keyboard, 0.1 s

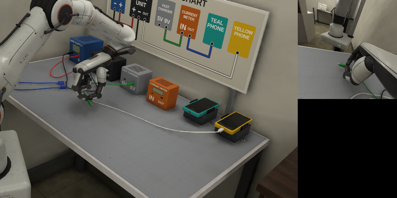R -148 620 1188, 2 93 -37, -87 -16 -47, 0, tips 24 56 154, 26 76 157, 9 64 91, -15 61 81, -31 58 73. Base. Camera 674, 6 44 90, 99 -14 0

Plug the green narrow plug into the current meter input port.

> d4 r8 w3 i3 q3 middle 0 0 -1 little -1 1 0
